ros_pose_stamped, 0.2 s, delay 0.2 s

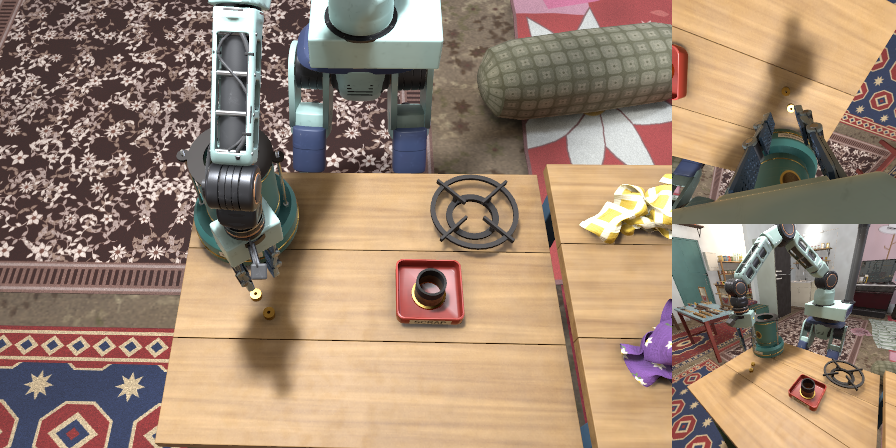R 558 -170 152, -2 0 -100, 58 -81 -1, 38. Base. Camera 1042 11 1134, -51 -4 -86, -4 100 -3
pose: {position: {x: 0.5581, y: -0.1697, z: 0.1521}, orientation: {x: -0.952, y: -0.305, z: 0.009, w: 0.001}}
gripper: {position: 0.0380}
base: {forward: 0.0000, left: 0.0000, turn_left: 0.000}

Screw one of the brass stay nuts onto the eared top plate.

pose: {position: {x: 0.5735, y: -0.1690, z: 0.0713}, orientation: {x: -0.884, y: -0.467, z: 0.001, w: -0.003}}
gripper: {position: 0.0351}
base: {forward: -0.0001, left: -0.0001, turn_left: 0.000}
